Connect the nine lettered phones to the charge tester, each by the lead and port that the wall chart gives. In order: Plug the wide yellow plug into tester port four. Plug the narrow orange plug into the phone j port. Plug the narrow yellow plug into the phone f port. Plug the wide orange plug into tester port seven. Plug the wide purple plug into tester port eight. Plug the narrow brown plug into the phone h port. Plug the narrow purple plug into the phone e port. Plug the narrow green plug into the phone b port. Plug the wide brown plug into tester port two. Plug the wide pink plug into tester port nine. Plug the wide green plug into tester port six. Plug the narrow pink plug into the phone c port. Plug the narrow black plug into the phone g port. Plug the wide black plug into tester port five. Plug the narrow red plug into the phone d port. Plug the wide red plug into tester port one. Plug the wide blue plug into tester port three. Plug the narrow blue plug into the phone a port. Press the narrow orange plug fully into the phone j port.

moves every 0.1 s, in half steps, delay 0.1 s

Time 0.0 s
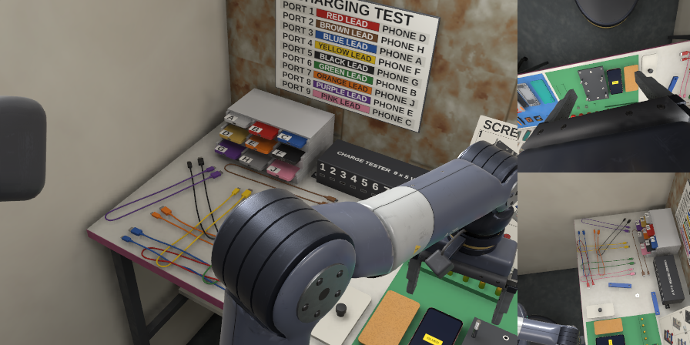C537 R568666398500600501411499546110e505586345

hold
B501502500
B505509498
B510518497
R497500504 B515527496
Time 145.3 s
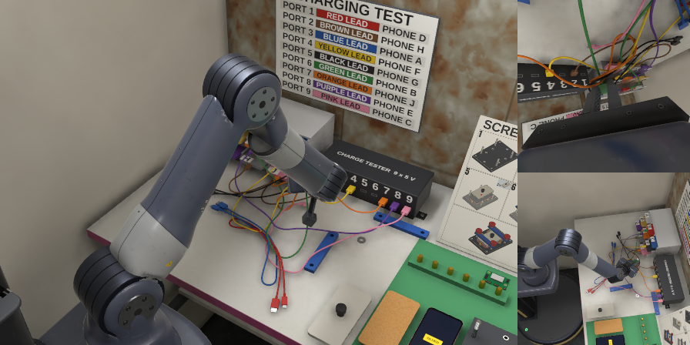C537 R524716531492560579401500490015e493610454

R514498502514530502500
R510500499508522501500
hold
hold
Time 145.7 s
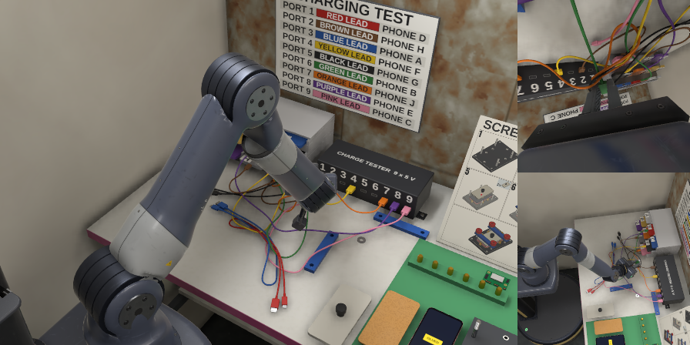C537 R526716531503556583400499504015e492610455

hold
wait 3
R498498500
hold
hold
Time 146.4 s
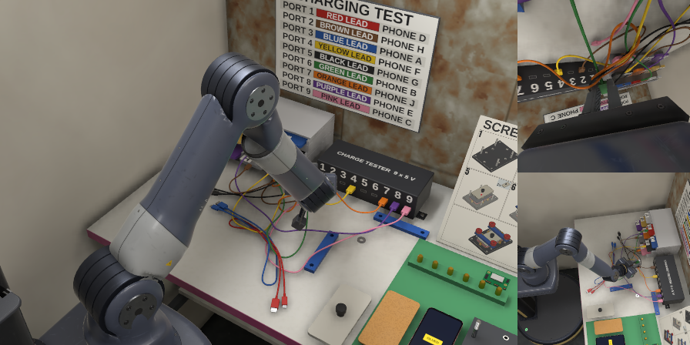C537 R526716531503556583400499504015e492610455

hold
R488484496504488499500
R476468495508476499500
R472458496510472501500
R472456496510472501500
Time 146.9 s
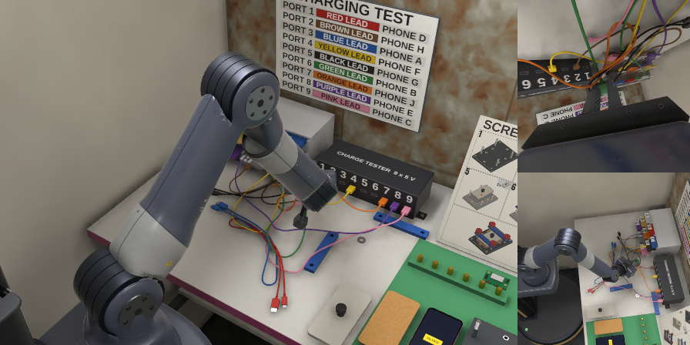C537 R523712531494552585400500493015e492608453

R474454497508472501500
R476452497506474501500
R476450497504476503500
R480454497504480503500
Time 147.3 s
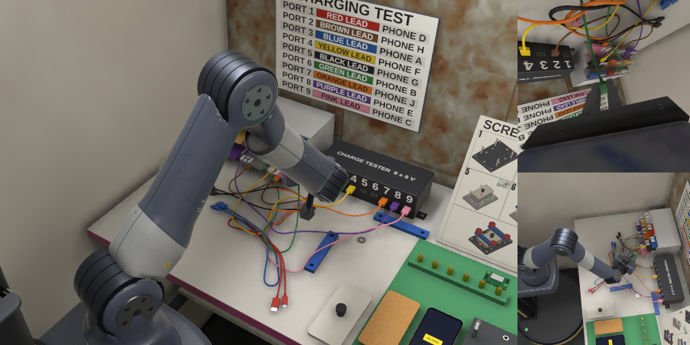C537 R517701531476548585404500473015e490605450

R490472499
hold
R498498500
hold
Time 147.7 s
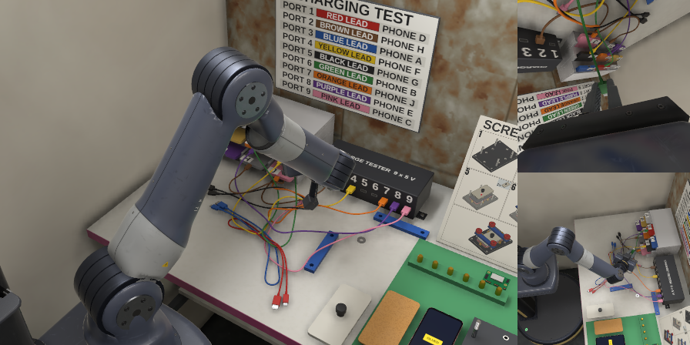C537 R516697531470546584406500467015e489604449

hold
hold
R498480500
R500458500
R508438501498500498500
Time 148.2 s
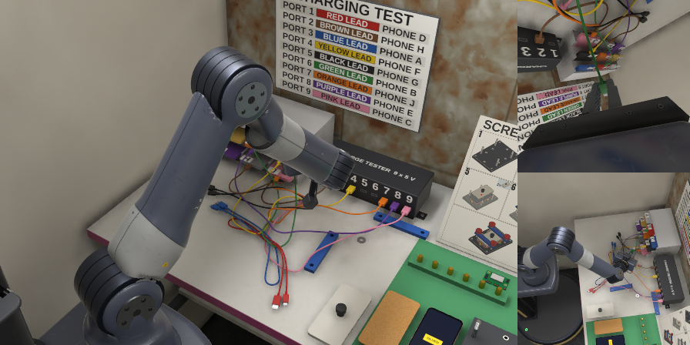C537 R515694531470546584406499467015e487602447

R520436505494504497500
R546486504482516496500
R570544501471530492500
R577576498463538493500
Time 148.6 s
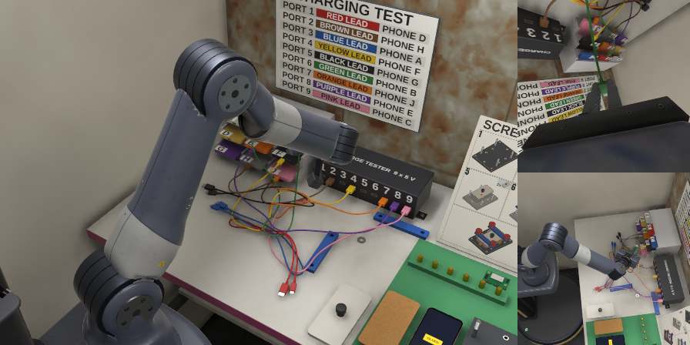C537 R523688532478555581403499475015e485600446

R569578497458542495500
R563578494454544496500
R558574491456544498500
R556570489455544502500
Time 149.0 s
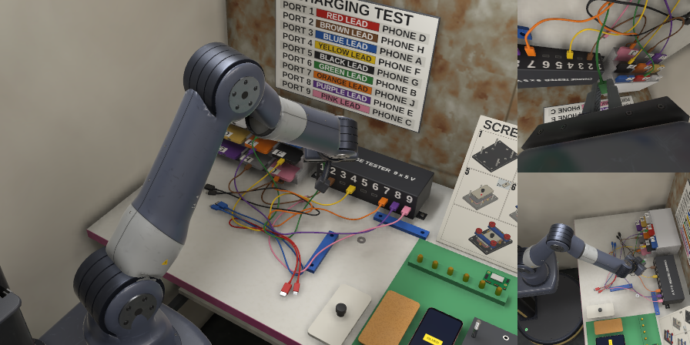C537 R538705531502578562400498505015e487605453

R556572489455544506500
R558574489456544510500
R560574488458542513500
R564568490462540515500
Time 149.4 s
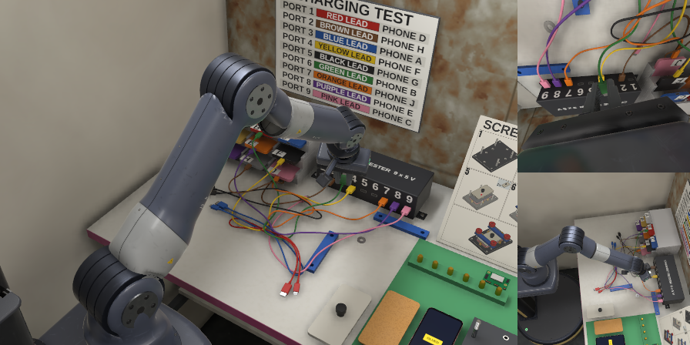C537 R550721530511594532407499537015e495619464

R563560494468534514500
R550546501481522510500
R531530506494510503500
R516512504
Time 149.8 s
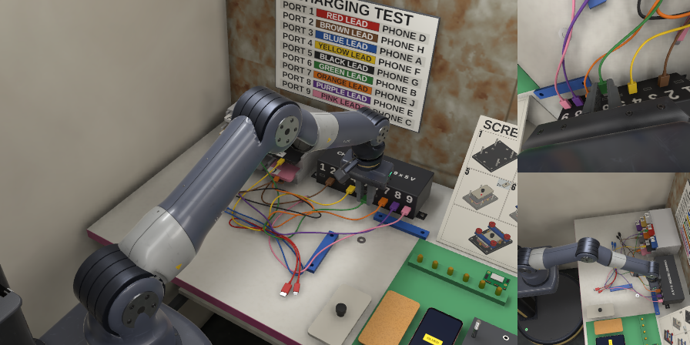C537 R562733529506599510417499556015e503637471

R504502501
hold
hold
hold
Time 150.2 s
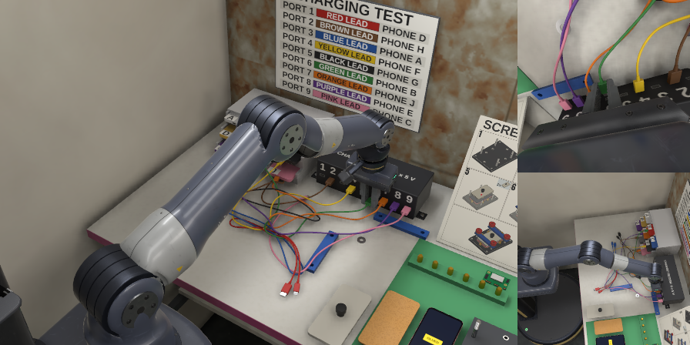C537 R563734530507599511417500556015e504638471

R500496500
R501494504498498502500
R503494506
R503498506
R505498507
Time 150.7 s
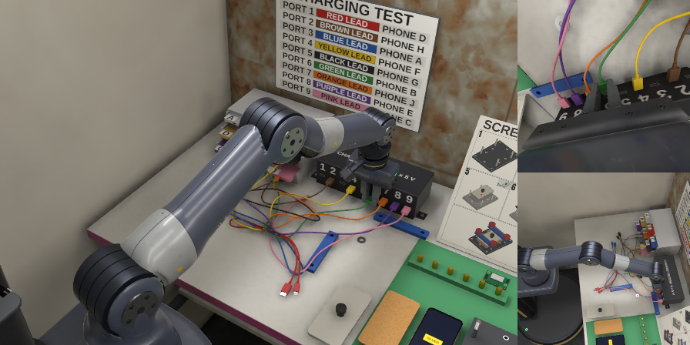C537 R564733531506599510417500555015e504640472

R505498509
R507500511
R509500511
R510500513
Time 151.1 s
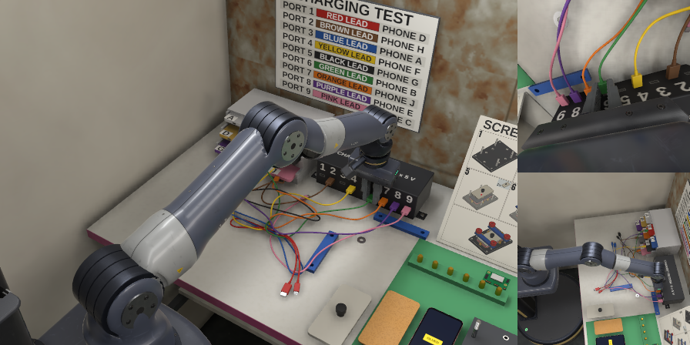C537 R564733532505600509417499555015e505643473

R514500518
hold
R500500500500500500500
hold
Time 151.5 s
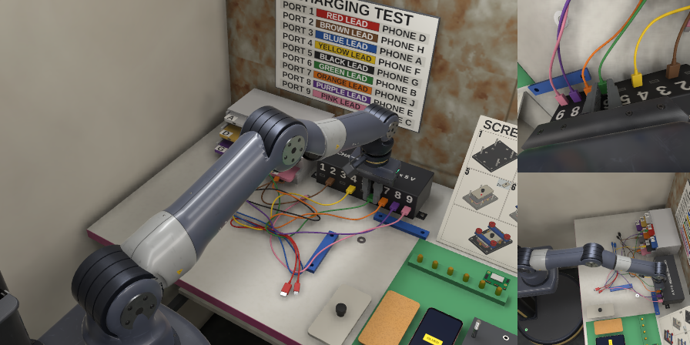C537 R565733532504600507416499555015e505644473

hold
hold
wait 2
R495502491
R490502485
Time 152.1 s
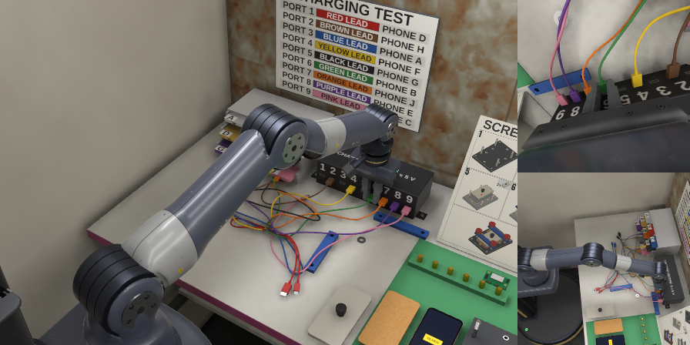C537 R565733532505600508417500555015e505643473

R488500482
hold
R498500498500500500500
hold
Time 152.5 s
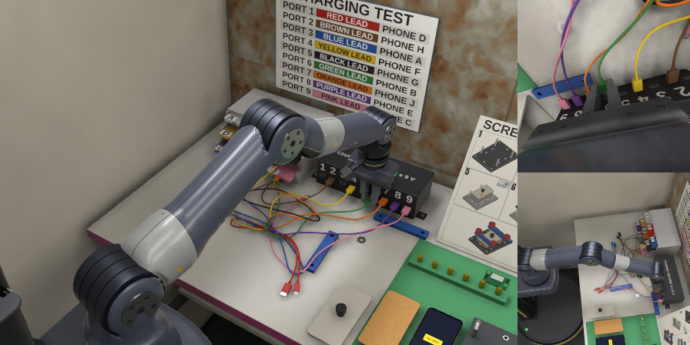C537 R563734530504600508417499555015e504641472

R500498498
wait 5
R498498498
hold
hold
hold
hold
R500498498502500498500
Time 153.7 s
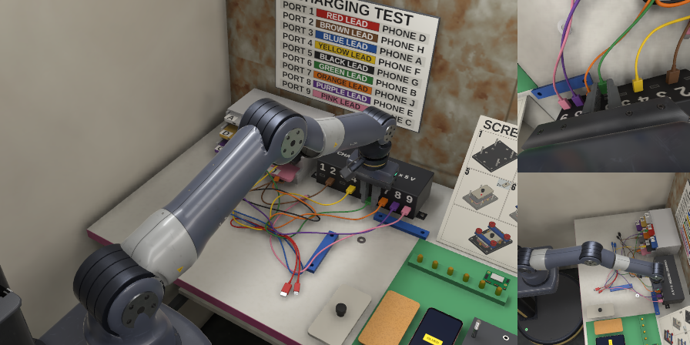C537 R563734530504600508417499555015e504640472

R500498500504500497500
R502498502
R503496506502500498500
R505498509
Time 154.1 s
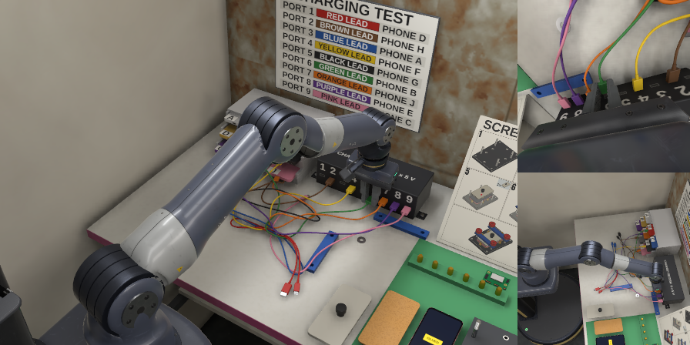C537 R564733531506599510417500555015e504640472

R505498509
R507500509
R509500511
R510500513
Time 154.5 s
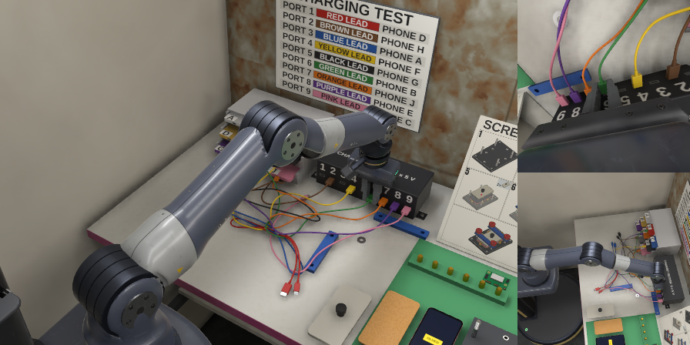C537 R564733532505599509416499555015e505643473

R512500516
R512500516
R502500500500500500500
R502500500502500498500
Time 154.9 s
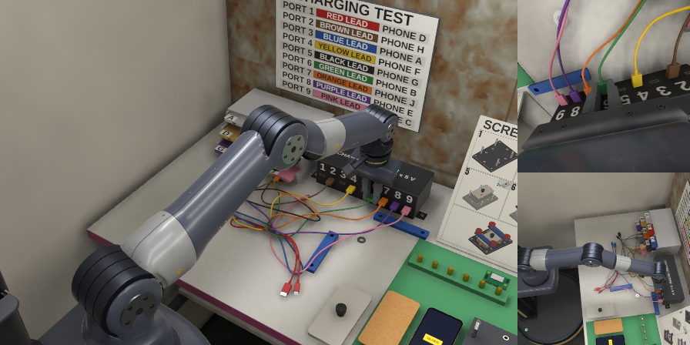C537 R565733532504600508416499555015e505644473

hold
R502500502
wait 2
R502500500502500498500
R497500494504500497500
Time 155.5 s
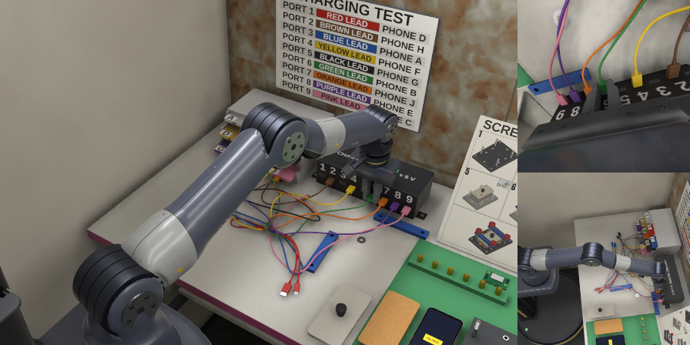C537 R565733532505600508416500555015e505643473

R492500487
R490498485
hold
hold
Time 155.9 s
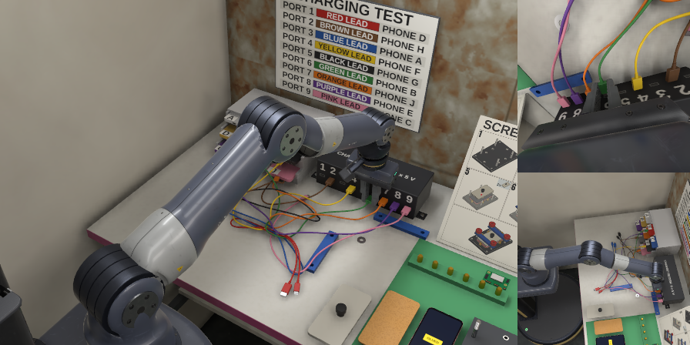C537 R563733531507599510416500555015e504639472

R500500498
hold
hold
hold
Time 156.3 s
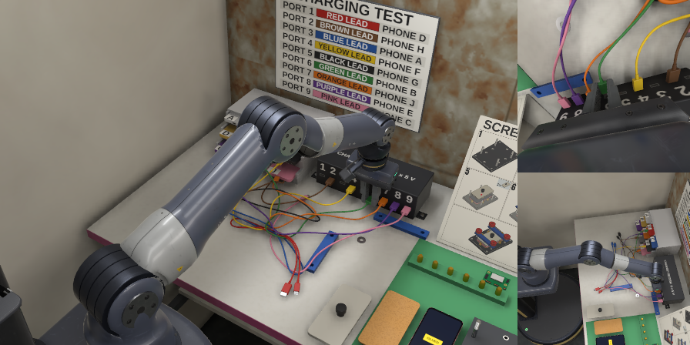C537 R564733531506599510416500555015e504639472

hold
R498500500498502500500
R500500502
R503498504
R505498507
R505500507
